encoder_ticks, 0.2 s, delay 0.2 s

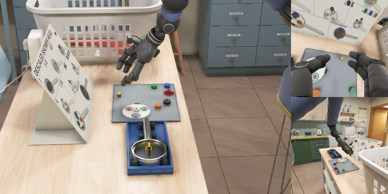R joints 135 40 -138 135 -70 -22 -94, 689 -330 125, 53 -26 -81, -9 -96 25, 54, tips 0 -39 177, 15 37 178, -15 37 178. Torso joints 611. Base. Camera 898 1183 881, -16 -86 -49, -98 19 0
3580,2508,482,3587,1252,1803,981,54,0,-39,177,15,37,178,-15,37,178,611,0,0,2048

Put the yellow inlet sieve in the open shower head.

3563,2532,500,3584,1242,1793,955,55,0,-39,177,15,38,178,-15,38,178,611,0,0,2048
